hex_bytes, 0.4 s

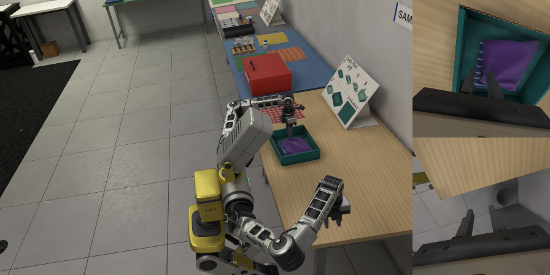R 321 1053 784, 9 100 1, 100 -9 3, 33. L 303 1137 1482, 1 100 -9, 14 -9 -99, 25. Base. Camera 2006, -9 59 80, 99 15 0

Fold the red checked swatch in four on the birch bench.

800800800800800800B2A7C98926478E88037FEBDC800800800
